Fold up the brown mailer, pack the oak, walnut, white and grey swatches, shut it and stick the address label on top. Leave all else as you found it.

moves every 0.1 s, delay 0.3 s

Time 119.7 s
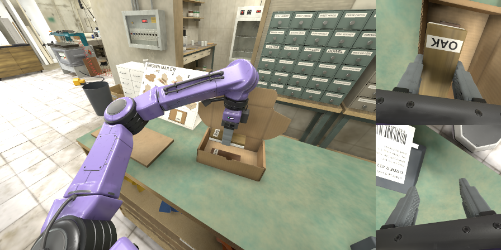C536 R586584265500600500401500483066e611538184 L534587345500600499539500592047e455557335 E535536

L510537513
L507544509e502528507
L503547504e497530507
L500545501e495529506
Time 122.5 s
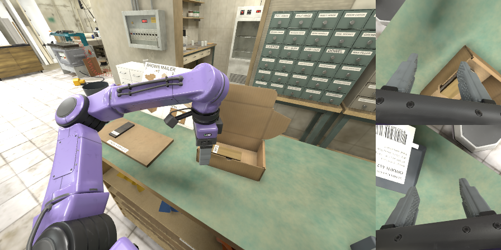C536 R586584265500600500401500483066e611538185 L506584322501600501486499599065e425552328 E535536

hold
hold
B500500505
L500500500 B498500519
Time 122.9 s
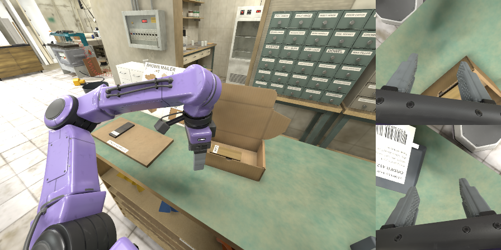C536 R586584265500600500401500483066e610538184 L504584320500600500482500598065e423552327 E535536

B497500538
R499500501 B496500554
L497500500 B495500561
B495500558
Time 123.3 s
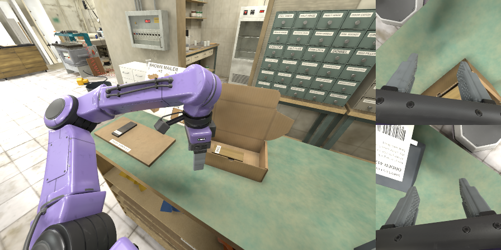C536 R586584265500600500401500483066e610538185 L504584320500600500482500598065e423552328 E535536

L499500500 B496500545
B498500524
L502500500
R502500499
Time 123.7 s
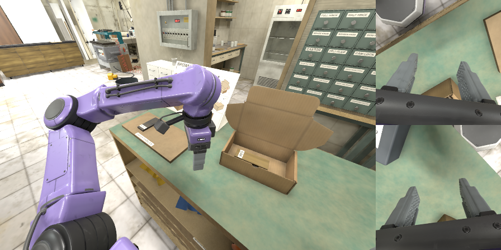C536 R586584265500600500401500483066e611538185 L504584320500600500482500598065e424552327 E535536

R501500499
hold
L500500500
hold
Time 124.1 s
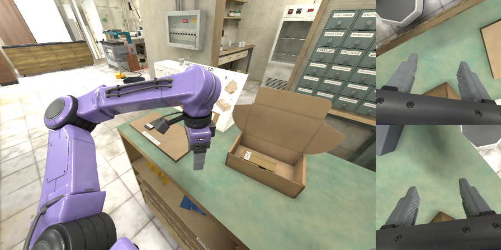C536 R586584265500600500401500483066e610538185 L504584321500600500482500598065e423552328 E535536

hold
L500500500 E496500
E479500
E450500
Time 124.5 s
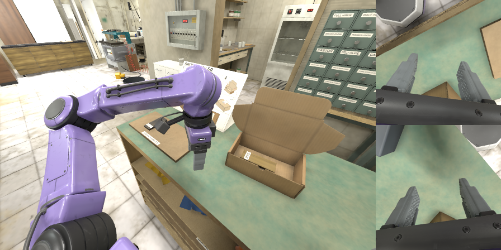C536 R586584265500600500401500483066e610538185 L504584321500600500482500598065e424552328 E535536

E414501
E382501
E359502
E351502
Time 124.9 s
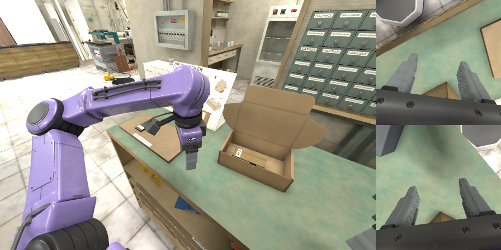C536 R579584277500600500405500469066e616538201 L490584320500600500468500595065e410552316 E526536

E356502
E376502
E407501
hold
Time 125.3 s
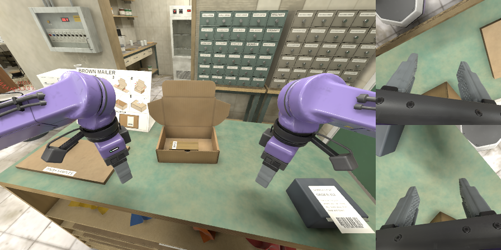C537 R539584313500600500437500422066e611538269 L441584301500600500422500562065e376552253 E493537

hold
hold
hold
hold
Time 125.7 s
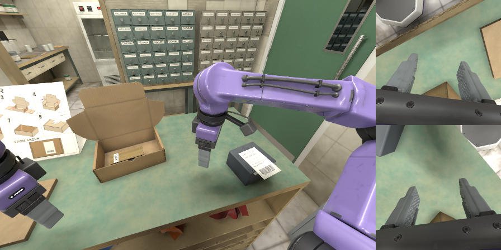C537 R511584321500600500465500406066e592538302 L421584280500600500406500535065e374552214 E475537

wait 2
R487492514503492501497 L493492517503508501500
R474484528506484502495 L487484535506516503496
R462477540508478504500 L481477551508522504500
R457476545509476504500e464495519 L479476556509524504493e507500533
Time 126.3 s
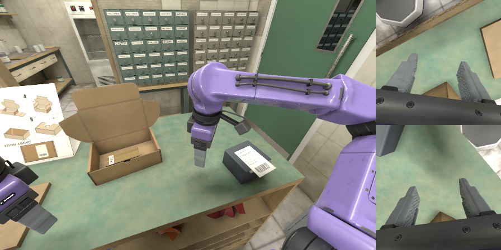C537 R509584322500600501467501406065e591538303 L420584279500600501406500535065e374551213 E475537

R457476545509475505500 L479475557509524504500e507503534
R457475544510475504495 L479474556510525505500e507506535
R457475544510475504500 L479475556510525505500e509507535
R457476545510476504500 L479476556510524505496e510509536
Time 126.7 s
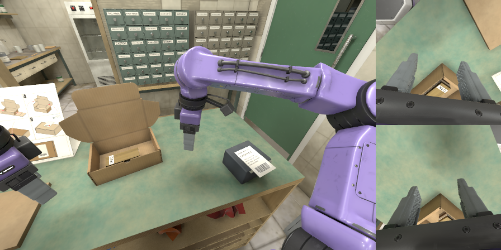C537 R497576335495599509491508401061e580535308 L414576296497600509418492557065e377551223 E475537

R458479547509477505500 L479480557510522505500
R459482548509479505496 L479483558510520505500
R461487551510482504500 L479487560509517505500
R463491553510484504500 L479491560509515505496e520512539
